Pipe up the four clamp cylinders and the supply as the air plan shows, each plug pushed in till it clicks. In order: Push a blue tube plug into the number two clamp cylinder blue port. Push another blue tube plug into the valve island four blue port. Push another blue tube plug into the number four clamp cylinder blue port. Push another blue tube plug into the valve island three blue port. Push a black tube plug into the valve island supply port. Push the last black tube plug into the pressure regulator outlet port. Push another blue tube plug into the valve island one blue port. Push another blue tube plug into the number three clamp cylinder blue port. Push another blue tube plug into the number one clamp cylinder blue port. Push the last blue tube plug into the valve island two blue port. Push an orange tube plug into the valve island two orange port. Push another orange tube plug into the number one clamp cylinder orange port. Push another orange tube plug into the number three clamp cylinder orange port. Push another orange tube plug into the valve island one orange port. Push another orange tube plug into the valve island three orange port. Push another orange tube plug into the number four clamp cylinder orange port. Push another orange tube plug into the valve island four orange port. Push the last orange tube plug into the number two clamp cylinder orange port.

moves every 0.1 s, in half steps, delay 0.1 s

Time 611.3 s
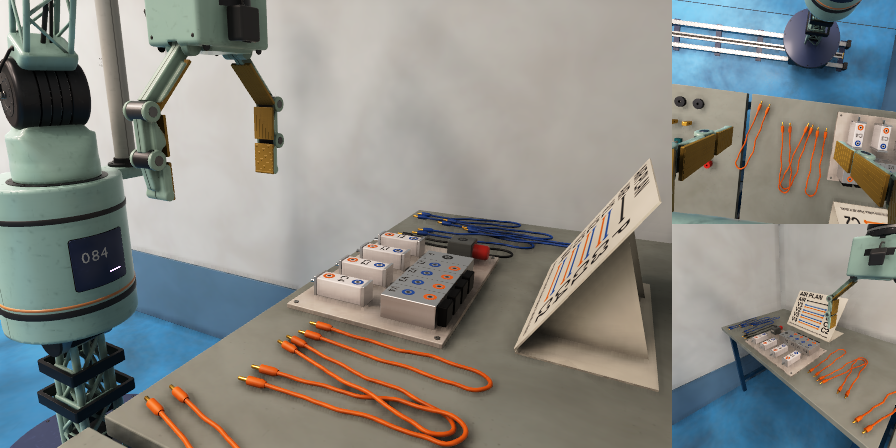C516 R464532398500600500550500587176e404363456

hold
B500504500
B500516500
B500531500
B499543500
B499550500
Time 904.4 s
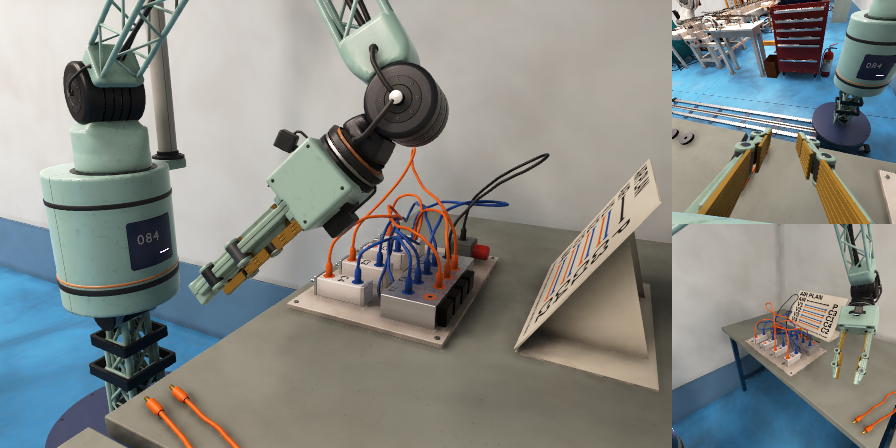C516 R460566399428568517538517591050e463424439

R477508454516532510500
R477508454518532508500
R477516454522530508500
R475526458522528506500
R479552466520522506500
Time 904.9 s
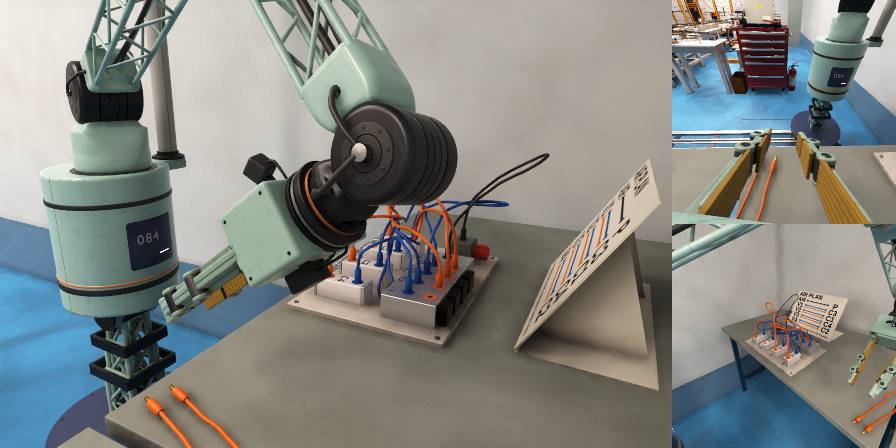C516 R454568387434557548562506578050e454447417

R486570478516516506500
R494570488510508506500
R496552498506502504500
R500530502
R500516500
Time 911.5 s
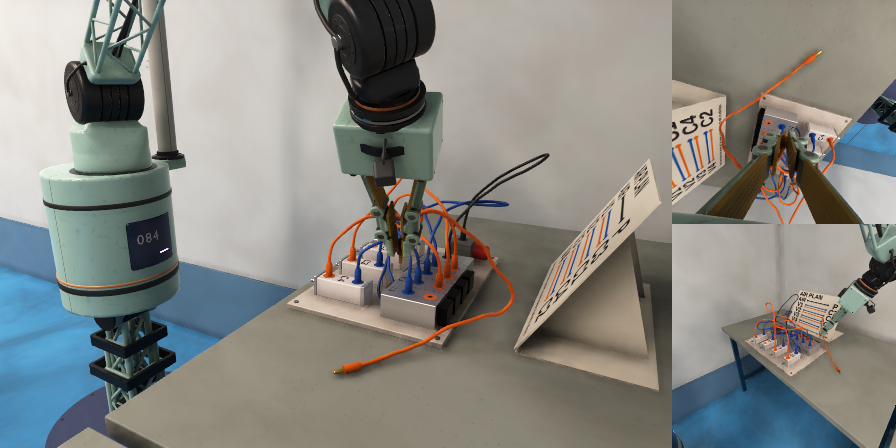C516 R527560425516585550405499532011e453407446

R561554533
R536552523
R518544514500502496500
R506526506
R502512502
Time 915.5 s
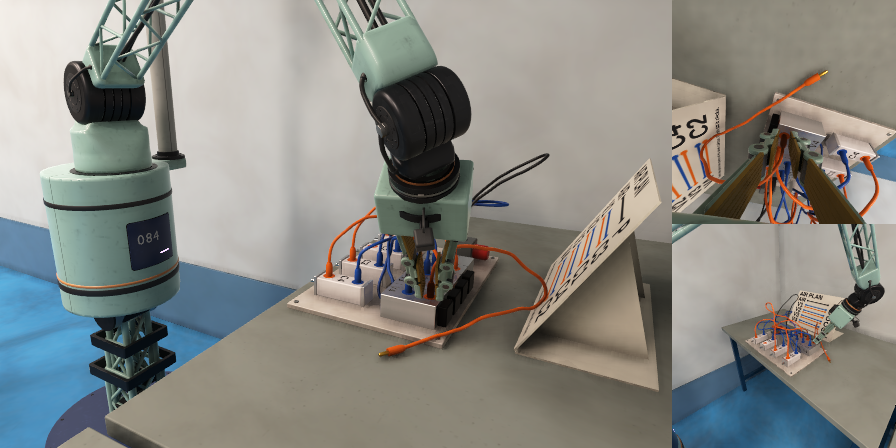C516 R539579431518584551405501532020e466422444

R483426456496502502500
R483442464490510510500
R486472482484518518500
R488494492478522522500
R488496492476524522500
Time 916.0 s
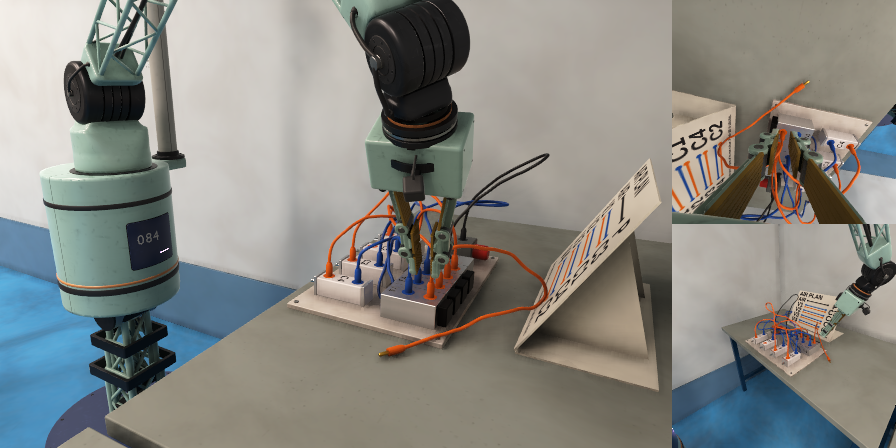C516 R535566423514591540410495543020e459409449

R488496492476524524500
R490498492476522524530
R490498494476522524500
R488500492476522524500
R490500492476522524500
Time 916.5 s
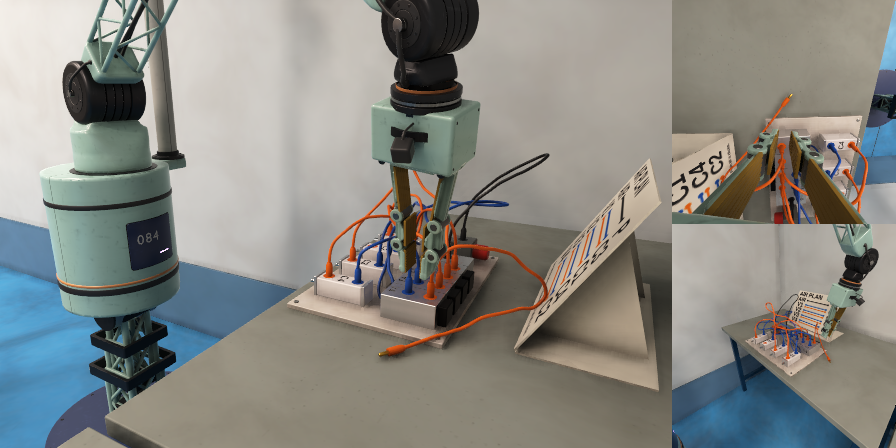C516 R532565420503598521422489562028e461404458

R490500492474522524500
R492500492474522524500
R492500492474522524500
R492502492476522524500
R492502492476522524500
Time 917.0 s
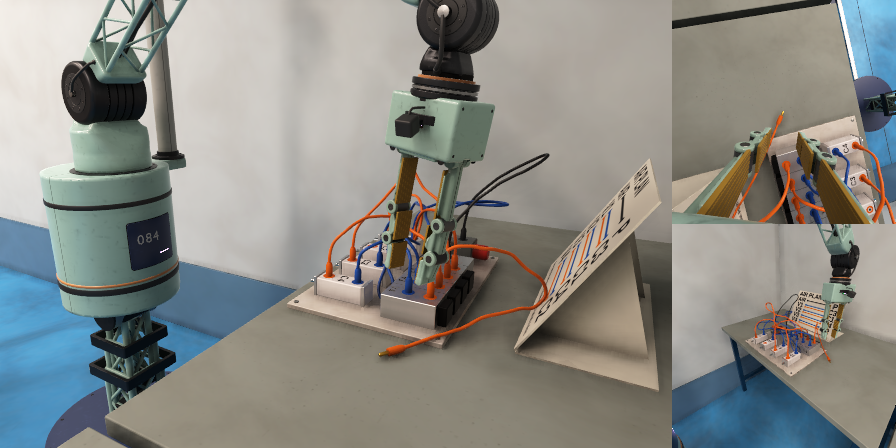C516 R529565418486599502440490579050e467403466

R492504492476522524500
R492504492474522524500
R492516490474522524500
R494530492476520522500
R494556494482516518500
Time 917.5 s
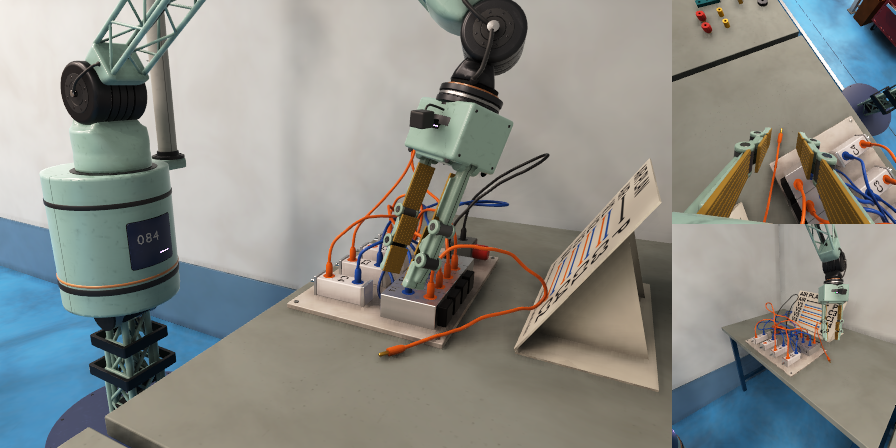C516 R526567415465593488460497591050e477410471

R496574496488510512500
R500572498
R500552502
R498528502
R500514500
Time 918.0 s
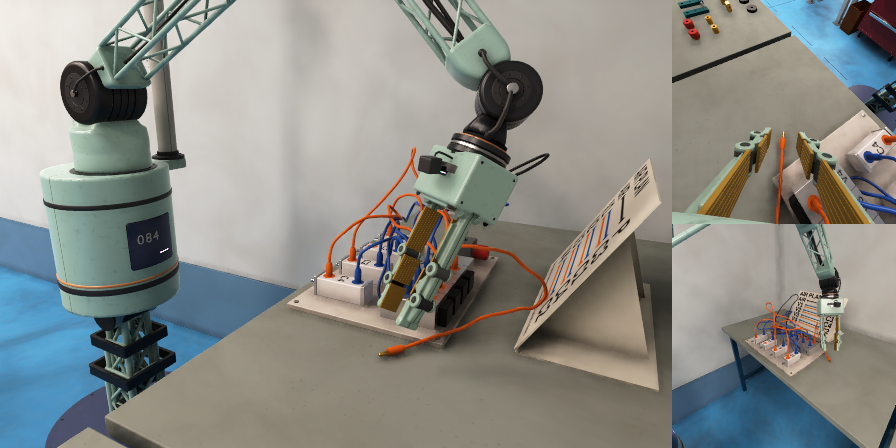C516 R526582415457589484466500594050e487425470

hold
hold
R500500500500500500500
hold
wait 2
R502520502496496510472
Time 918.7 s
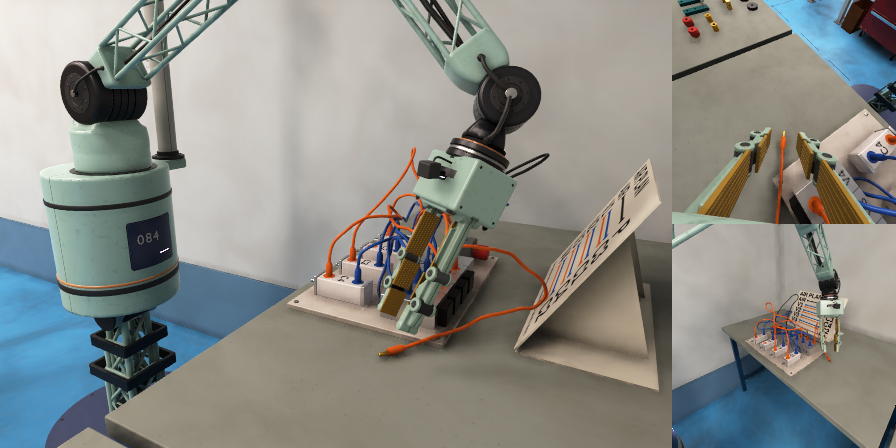C516 R526583414458589484466501594050e488425470

R502538504492492518500
R504550504494494514500
R500540500
R500534498
R502528500
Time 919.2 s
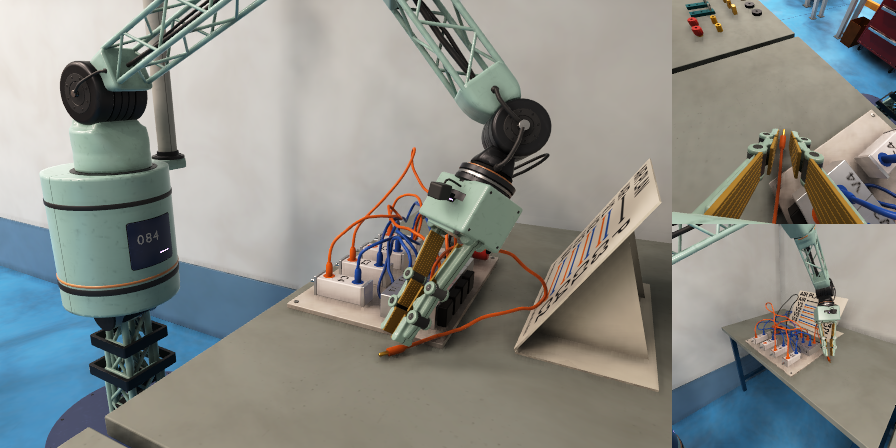C516 R526591415451585480462500593022e494436471

R500516502
R500506500
R500502500
hold
hold
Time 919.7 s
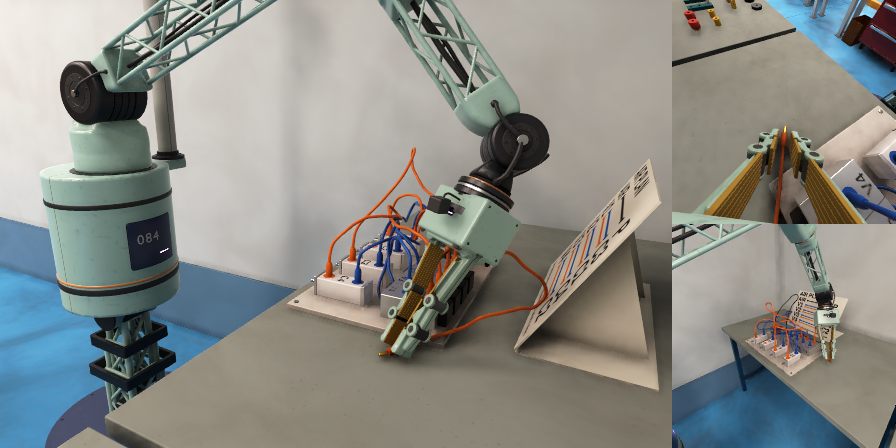C516 R526595415451585479462501593022e495438470

R500500500500500500478
hold
hold
hold
hold
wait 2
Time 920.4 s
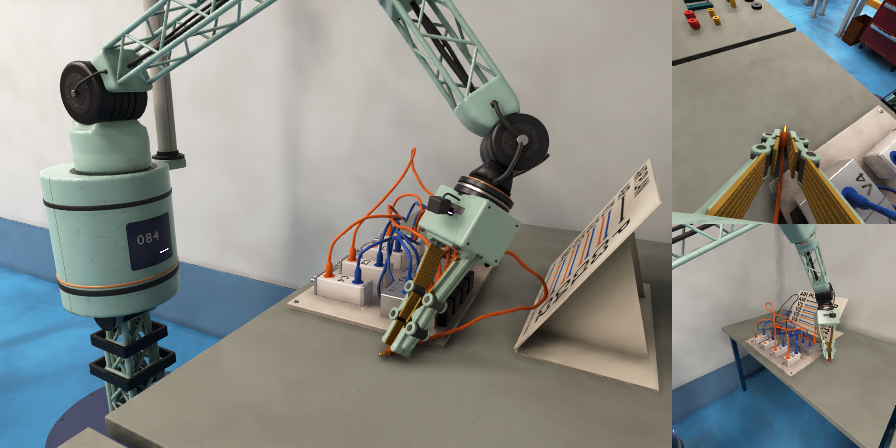C516 R526596415451585480462501593012e495438470

hold
hold
hold
R500480500
R498458502498500496500
R496430504500506488500
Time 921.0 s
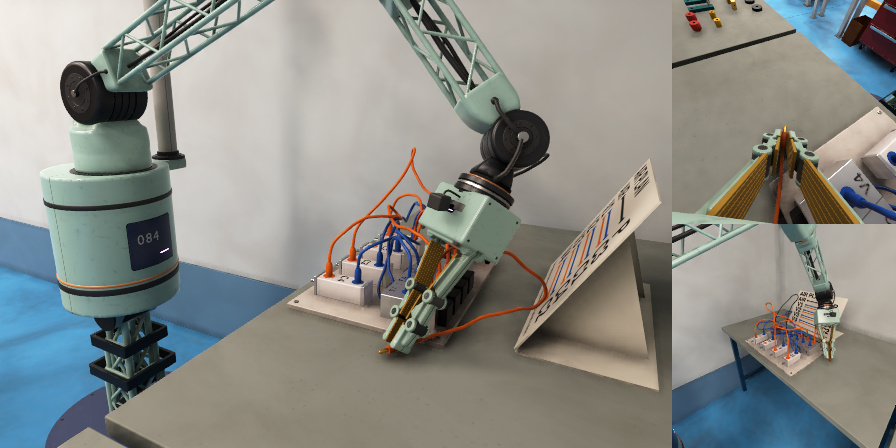C516 R526593415451585479462501593011e495437471

R494416508504512480500
R492418512509520474500
R490434516511524472500
R490450516511526472500
R490456518511526472500
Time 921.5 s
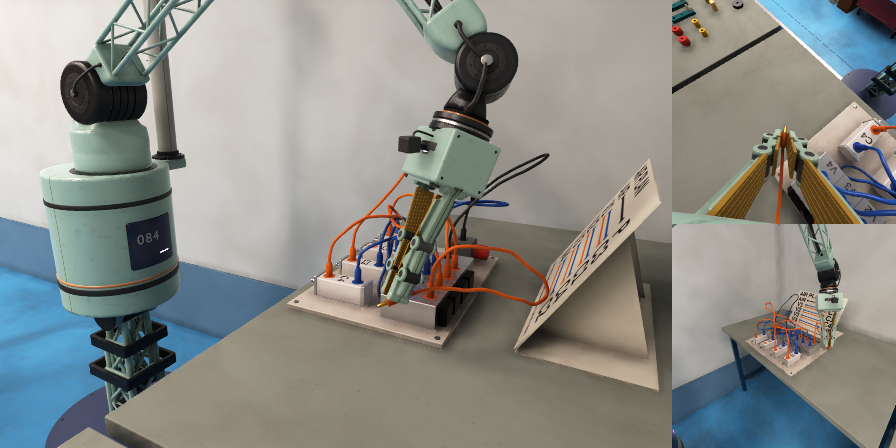C516 R524574418468594487476505597011e480414472

R490458518511528472500
R488460520511528472500
R488460522511528474500
R490460524509528474500
R491462528507530474500
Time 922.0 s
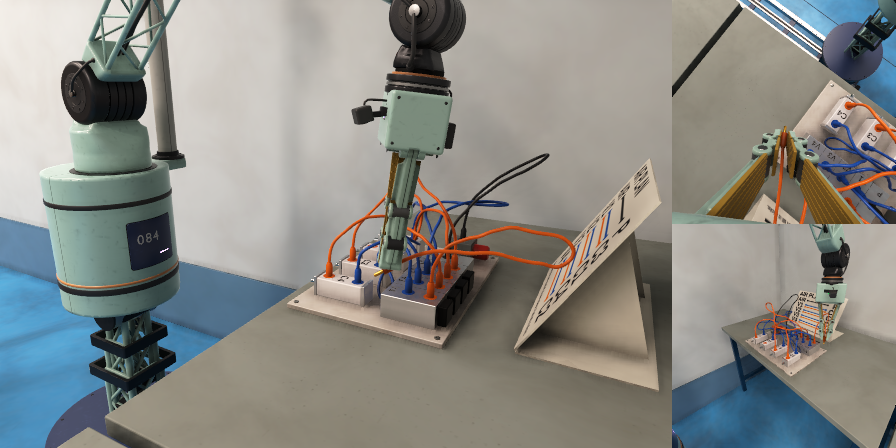C516 R522563424491600500502501600011e463396472

R489464532507530474500
R487466536508530476500
R487468540508530478500
R489468546506532478500
R489470552504532478500
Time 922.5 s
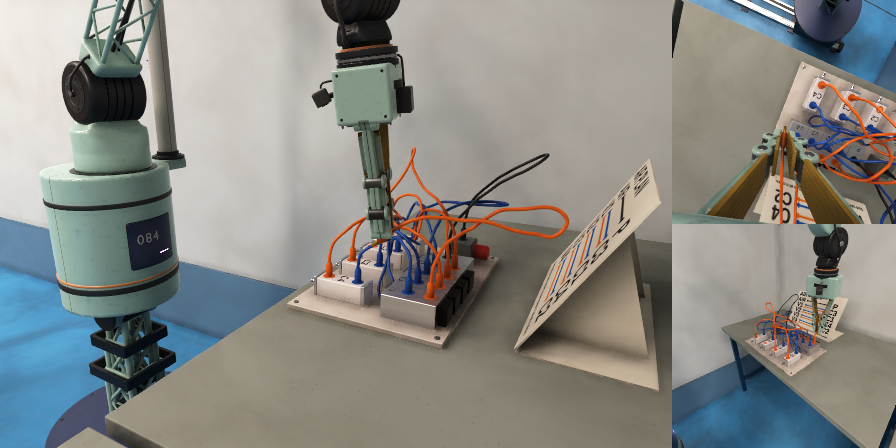C516 R518553434514599503529493595011e447381477

R489470554502532480500
R489470558502532482500
R489470564500532484500
R489468568496534486500
R489466572492534486500
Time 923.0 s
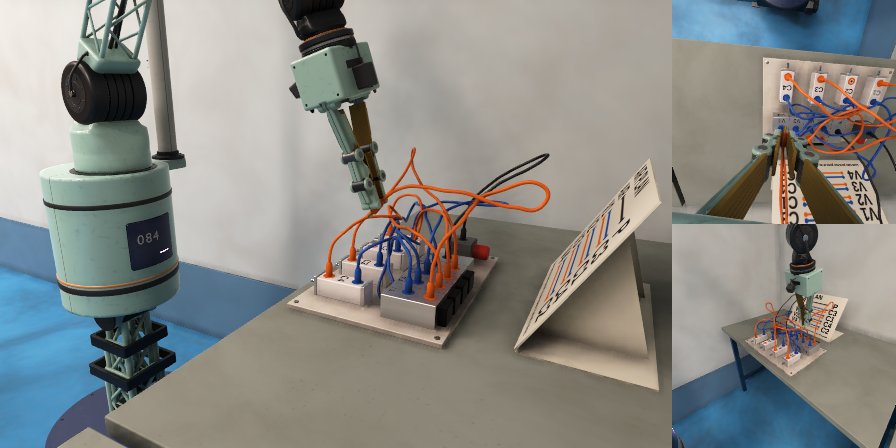C516 R515545449531595494556486582011e435368490

R489464576492532488500
R490464578492530486500
R490466580494530484500
R489466576494528482500
R485472576494526482500
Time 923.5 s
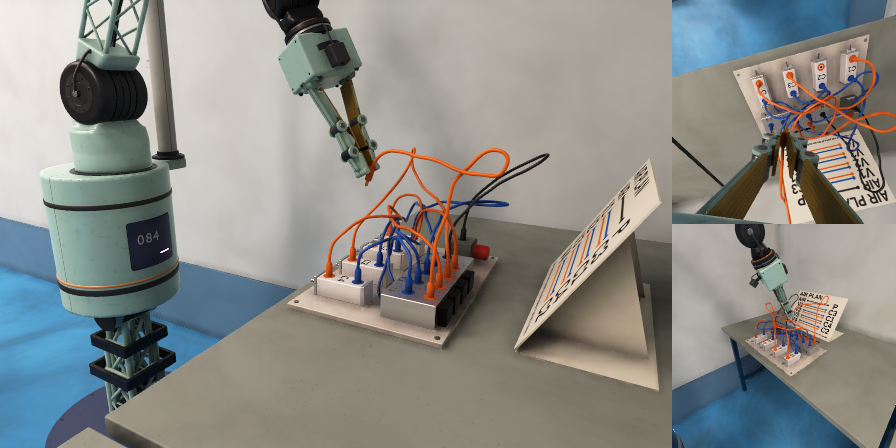C516 R512535470541588475576483562011e426358512

R497476572494522482500
R499490566492520486500
R501502558492520490500
R505518554490518494500
R511534550486518498500
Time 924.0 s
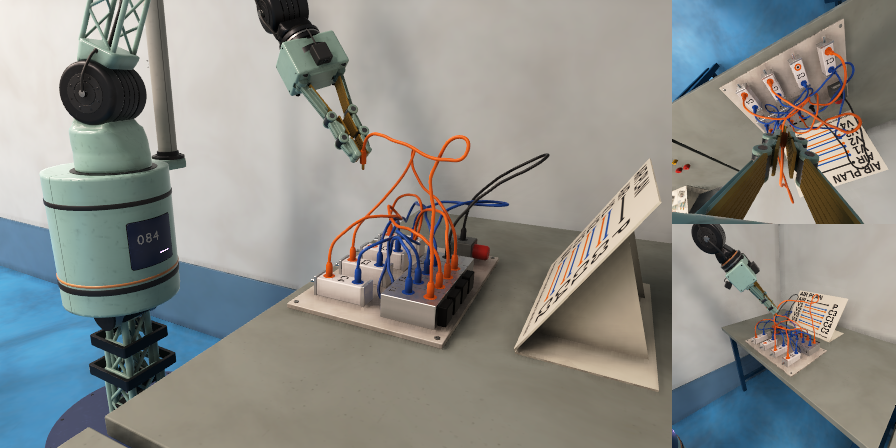C516 R511532488545579459585475547011e425356528

R513546548484518502500
R513552548482518502500
R515556546478518502500
R517560544476518504500
R515558542474518505500
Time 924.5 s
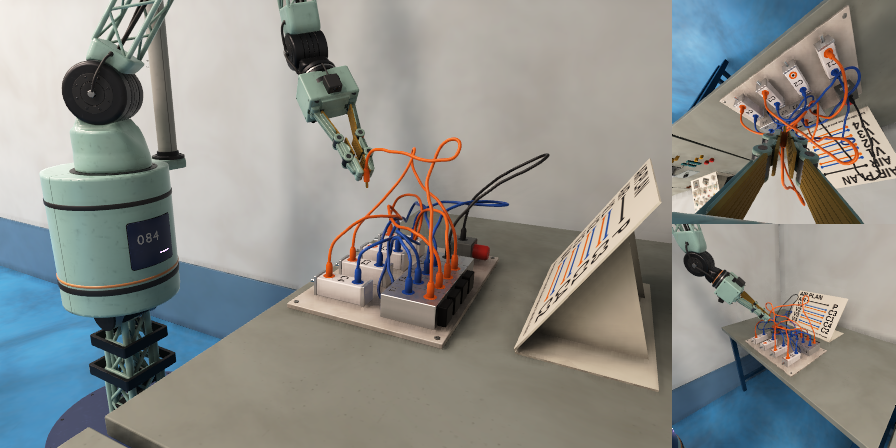C516 R514545501536571439592483535011e450369546

R515558540476518502500
R515562540476516502500
R515564540478514502500
R515568536480512502500
R513576526486508504500
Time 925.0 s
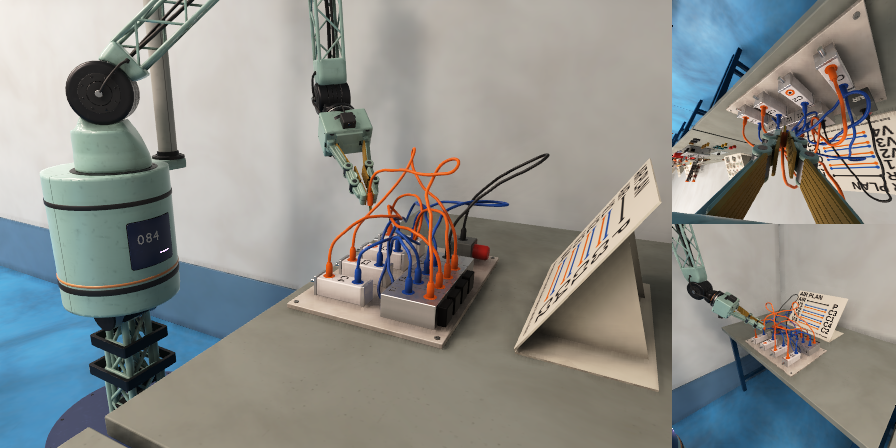C516 R518561511523556421597492522011e478394571

R510576512492502506500
R508560500496500508500
R506538496500498508500
R502518498
R502506500502500502500
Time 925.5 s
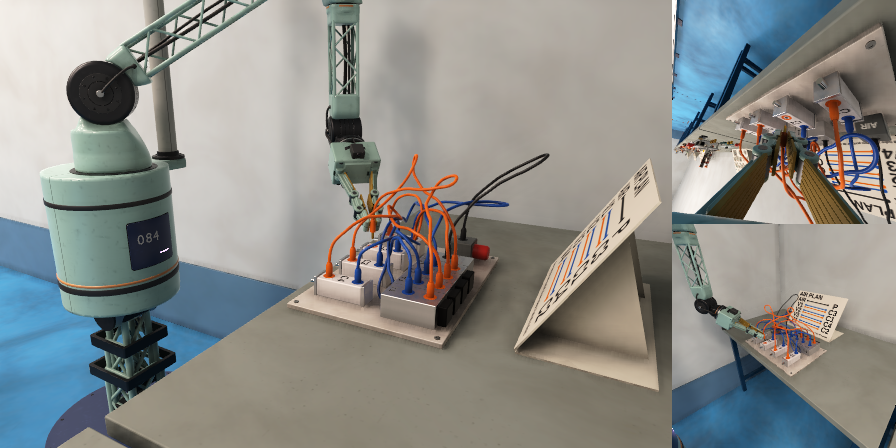C516 R520577513517551416598500520011e493415580

R500500500
hold
hold
hold
hold
R500508500
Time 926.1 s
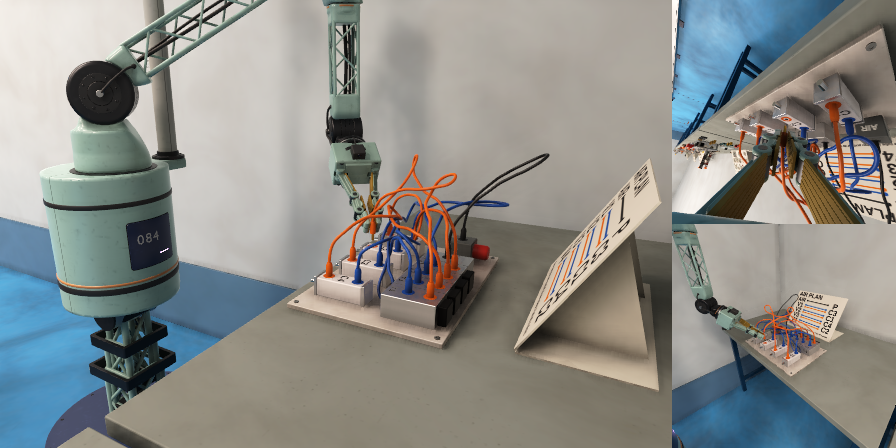C516 R520577513516552416598501520011e493415580

R502518500
R502526500
R500526500
R498518500
R500506500
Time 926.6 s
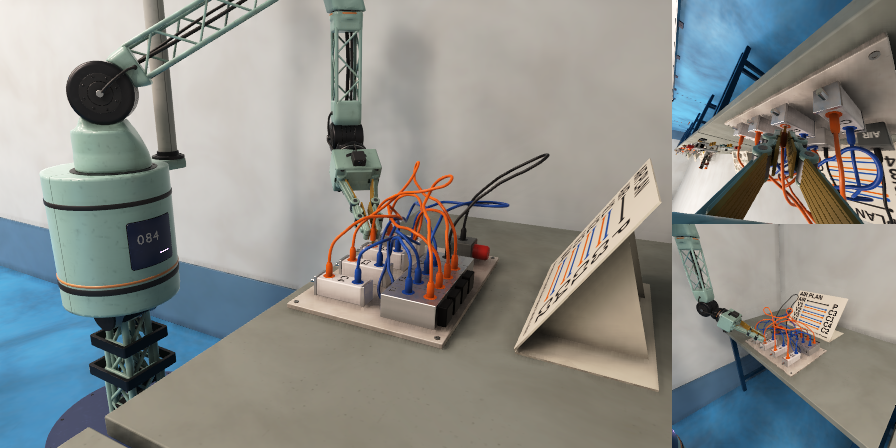C516 R520582513516552416598501519011e497421581

hold
hold
hold
R500498500510500502500
R500496498522500504500
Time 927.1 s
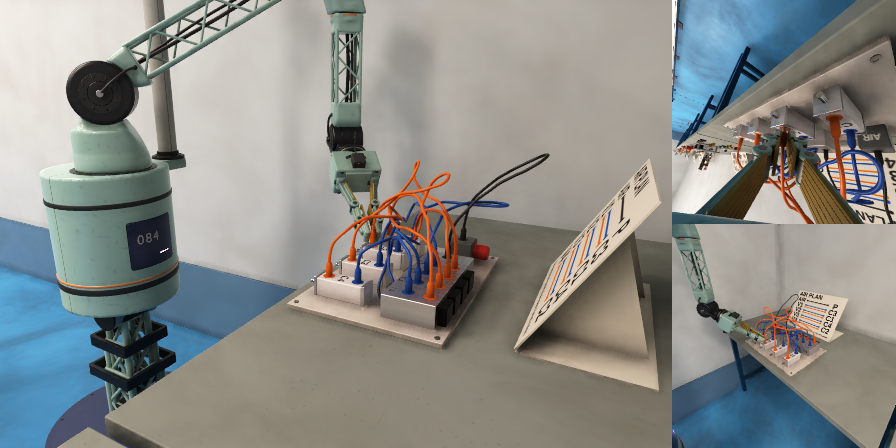C516 R520582513516552416598501520011e496421581

R500496498530500505500
R500496500530500505500
R500496500528500505500
R500496500528500505500
R500496500528500505500
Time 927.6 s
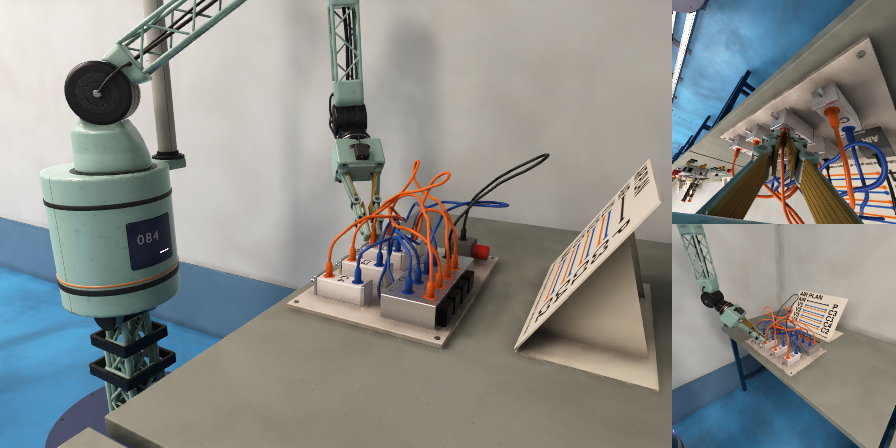C516 R521582512513572432598501520011e488403563

R500498500526500505500
R500502500516500502500
R500506502
R500512504
R500514502
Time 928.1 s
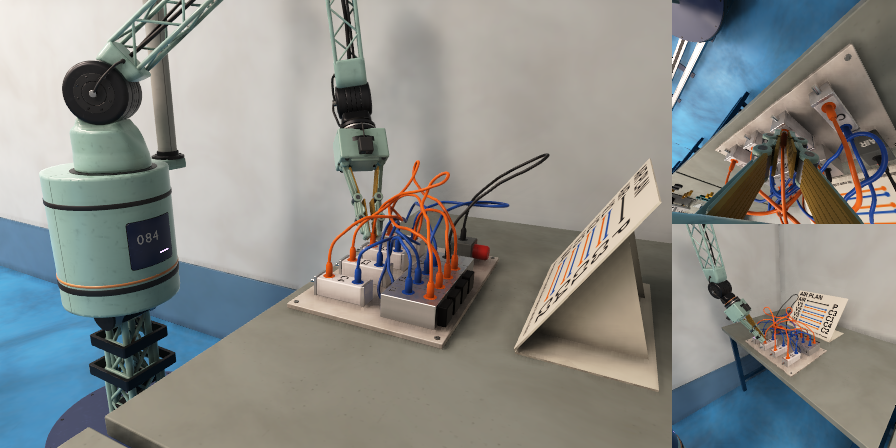C516 R520581512512582444598500520011e484397555

R500516500
R500514500
hold
hold
R500506500504500502514
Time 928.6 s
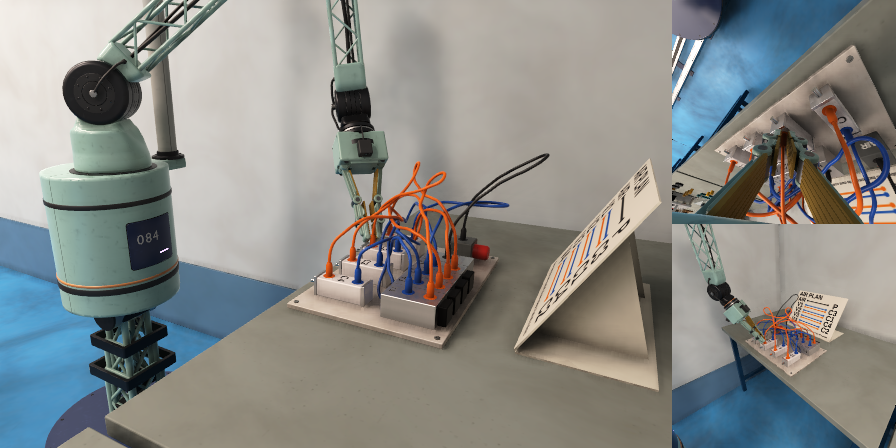C516 R520583512511581443598500520011e485399557

R500500500504500500508
hold
R500498500
hold
hold
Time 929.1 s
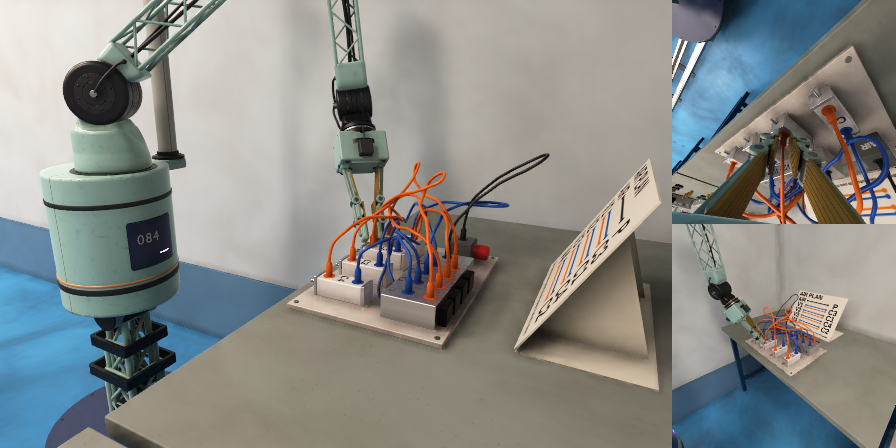C516 R521583512511582444598500519020e485398556

hold
hold
R498488508
R496472518
R493452530
R493440536
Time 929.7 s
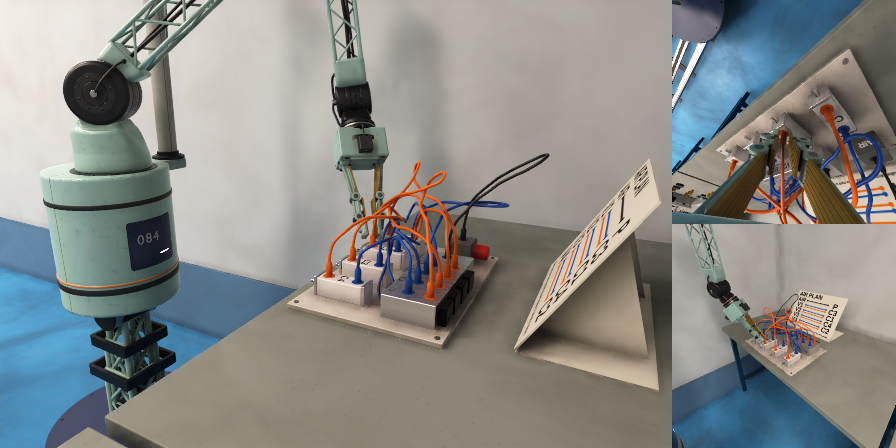C516 R520580514511582444598500520020e482395557

R491428542
R491420546
R491414546
R493414544498500502530
R493418540
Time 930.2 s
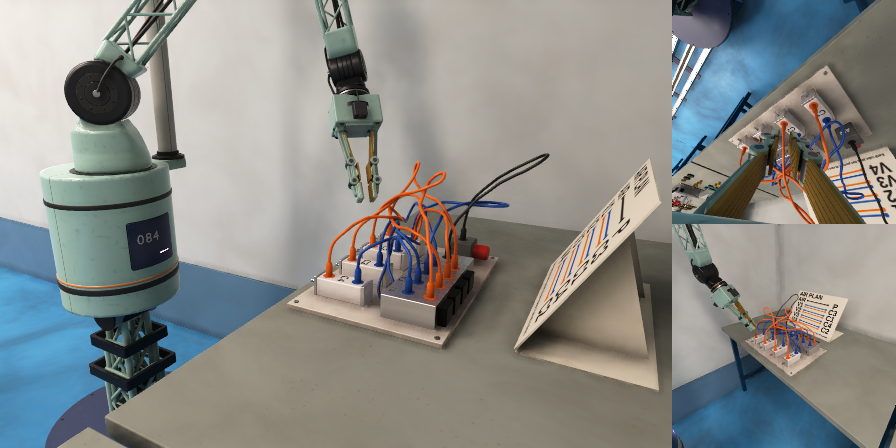C516 R518560526512582445598500520020e465380562

R493428536500502502500
R497446526
R498466516
R500484508
hold
